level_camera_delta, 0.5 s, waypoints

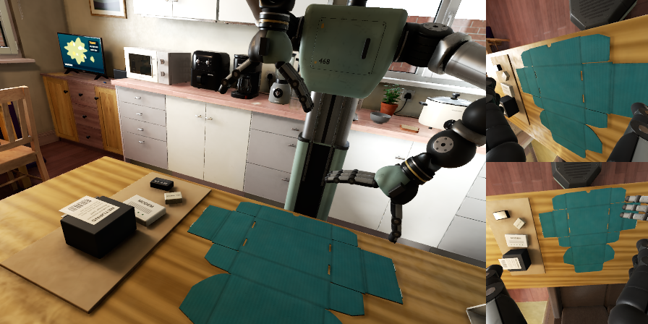R 58 119 573, 0 100 0, 93 0 -36, 126, tips 0 -102 125, 23 101 130, 0 101 130, -23 101 130. L 322 350 522, -45 85 25, 72 52 -47, 126, tips 0 102 125, 23 -102 129, 0 -102 129, -23 -102 129. Base. Camera 1313, 4 43 90, 100 -9 0

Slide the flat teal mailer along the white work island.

R500500500500500500500t500501500i500501499m500501499r500501499 L479515482494484474500t500500500i500500500m500500500r500500500 B500500500
